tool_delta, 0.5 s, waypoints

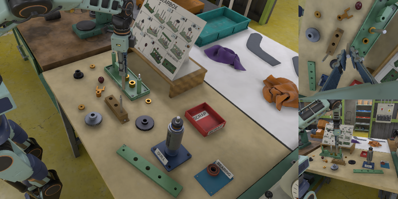R -82 647 818, -1 100 -1, 22 1 98, 15. Base. Camera 826, 3 71 70, 100 -5 0

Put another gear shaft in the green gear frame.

R486585511499499498493 B500500500
